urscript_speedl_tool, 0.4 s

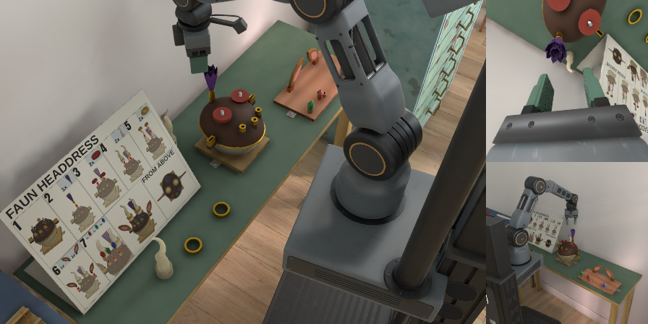R -106 866 1009, 0 100 0, 19 0 -98, 48. Base. Camera 1152, 0 78 63, 100 0 0

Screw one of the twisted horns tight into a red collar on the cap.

speedl(in_tool([-0.153, 0.000, 0.132, 0.00, 0.00, 1.52]), a=5)
rq_move(124)
set_base([0.000, 0.000, 0.000])
